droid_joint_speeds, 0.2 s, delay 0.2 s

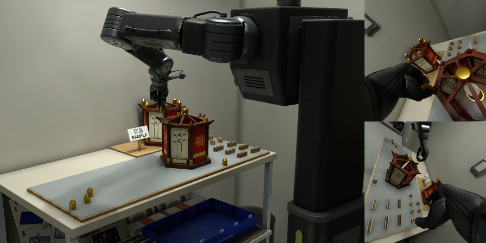R joints 99 66 -105 86 121 -57 -49, 545 -319 284, 0 0 -100, 51 86 0, 22, tips 12 16 104, 12 63 106, 5 36 62, -8 34 55, -18 33 50. L joints 98 27 -117 92 66 -38 52, 587 40 214, 0 0 -100, -87 50 0, 12, tips 13 -31 105, 17 -56 106, 3 -55 106, -8 -34 56, -18 -33 50. Torso joints 818. Base. Camera -704 883 507, 79 -57 -22, -58 -81 0

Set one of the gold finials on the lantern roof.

[-0.01, 0.00, 0.00, -0.01, 0.01, 0.00, -0.01, 0.74, 0.000, 0.000, 0.000, 0.000, 0.000, 0.000, 0.000, 0.000, 0.000, 0.000, 0.000, 0.000, 0.000, 0.000, 0.000, -0.03, 0.00, 0.04, -0.01, -0.02, -0.02, -0.02, 1.00, 0.000, 0.000, 0.000, 0.000, 0.000, 0.000, 0.000, 0.000, 0.000, 0.000, 0.000, 0.000, 0.000, 0.000, 0.000, 0.003, 0.000, 0.000, 0.00]
